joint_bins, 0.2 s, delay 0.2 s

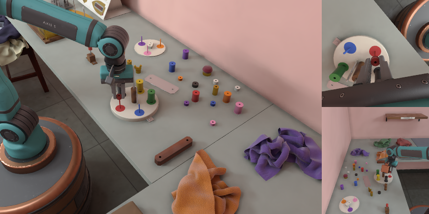R joints 45 -10 118 0 72 -105, 400 -333 86, 0 0 -100, -87 50 0, 19. Base. Camera 28 -1089 817, 44 58 -69, 82 -58 3

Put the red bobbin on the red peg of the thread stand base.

128 128 130 128 126 128 0 128 128 128
